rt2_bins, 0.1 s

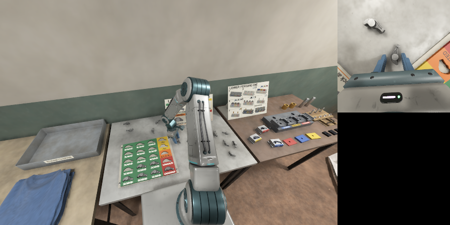R 495 -56 18, -21 -26 -94, -78 63 0, 42. Base. Camera 4 130 788, 71 -18 -68, -24 -97 0

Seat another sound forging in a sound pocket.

0 128 127 129 139 120 128 157 128 128 128
